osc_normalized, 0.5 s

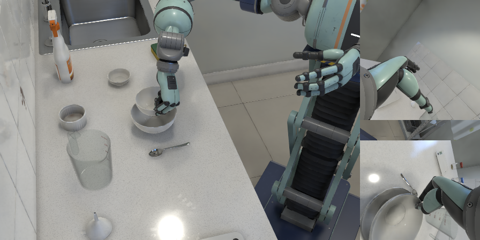R 476 -450 117, 25 -46 -85, 50 82 -30, 0, tips 17 40 123, 17 52 125, 7 45 62, -10 43 56. L 477 -59 438, 38 -91 -17, -92 -36 -14, 96, tips 15 12 123, 21 -106 124, 4 -106 125, -13 -107 122. Camera 1260 109 1018, -61 -37 -70, -52 86 -1

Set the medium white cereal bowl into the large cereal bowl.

[0.009, -0.021, -0.240, 0.131, -0.033, -0.002, 1.00, 0.000, 0.000, 0.000, 0.000, 0.000, 0.000, 0.000, 0.000, 0.000, 0.000, 0.000, 0.000, 0.000, 0.000, 0.000, 0.000, 0.000, 0.000, -1.00, 0.000, 0.000, 0.000, 0.000, 0.000, 0.000, 0.000, 0.000, 0.000, 0.000, 0.000, 0.000]
